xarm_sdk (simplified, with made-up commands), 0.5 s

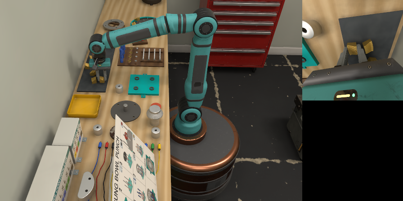R 555 176 39, 0 0 -100, 92 38 0, 26. Camera -95 1352 1061, 22 -71 -67, -95 -30 1
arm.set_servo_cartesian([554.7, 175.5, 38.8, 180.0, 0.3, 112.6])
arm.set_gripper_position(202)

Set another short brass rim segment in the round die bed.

arm.set_servo_cartesian([546.5, 114.8, 142.0, 179.9, 0.3, 114.3])
arm.set_gripper_position(3)
